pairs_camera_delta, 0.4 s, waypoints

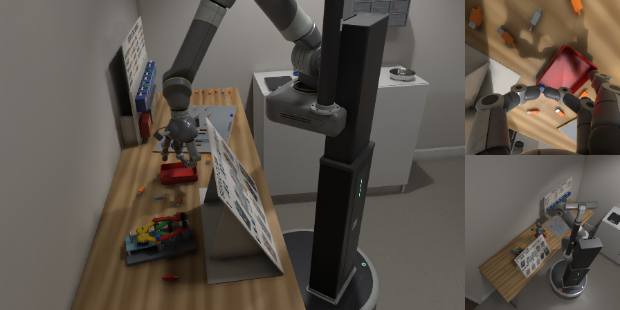R -158 29 1318, 4 87 49, -62 -36 69, 5, tips 0 -16 158, 30 95 176, 0 12 160, -30 95 176. Base. Camera 1611, -4 -87 -50

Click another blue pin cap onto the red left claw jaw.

position x=-8 y=+70 z=-137 rotation rx=-0.3 ry=+7.2 rz=+4.1 grip=-5 thumb thumb_x=+0 thumb_y=+7 thumb_z=-4 index index_x=+0 index_y=+0 index_z=+0 middle middle_x=+0 middle_y=-10 middle_z=-5 ring ring_x=+0 ring_y=+0 ring_z=+0 | base forward=+0 left=+0 turn_left=+0.0
